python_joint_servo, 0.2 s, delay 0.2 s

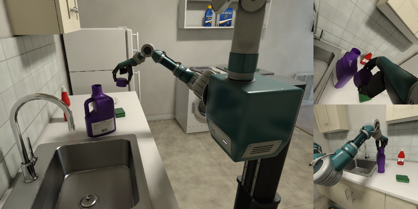R joints 130 115 -95 100 81 -72 1, 362 -610 463, 25 -1 -97, 92 -30 24, 50, tips 15 14 124, 24 79 125, 6 79 125, -10 43 56, -22 41 51. Torso joints 780. Camera 401 492 759, -19 -91 -38, -98 21 0
arm.servo_j([2.260, 2.013, -1.658, 1.746, 1.407, -1.260, 0.016])
arm.gripper.move(0.050)
arm.move_thumb(0.015, 0.014, 0.124)
arm.move_index(0.024, 0.079, 0.125)
arm.move_middle(0.006, 0.079, 0.125)
arm.move_ring(-0.010, 0.043, 0.056)
arm.move_little(-0.022, 0.041, 0.051)
torso.move(0.780)

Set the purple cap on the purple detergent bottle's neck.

arm.servo_j([2.301, 1.903, -1.627, 1.541, 1.679, -1.333, -0.337])
arm.gripper.move(0.036)
arm.move_thumb(0.017, 0.044, 0.117)
arm.move_index(0.023, 0.064, 0.123)
arm.move_middle(0.005, 0.065, 0.121)
arm.move_little(-0.021, 0.041, 0.052)
